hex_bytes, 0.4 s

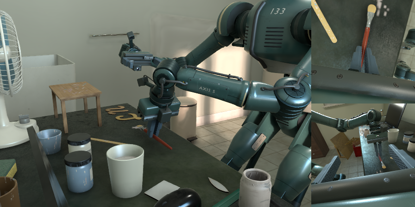R -36 167 1051, 41 12 -91, -91 -8 -42, 110. L -13 333 819, -19 91 36, 88 0 47, 9. Camera 367, 0 28 96, 100 2 0

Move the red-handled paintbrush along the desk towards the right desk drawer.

8008008018008008000007CD7FE87A800800800F25
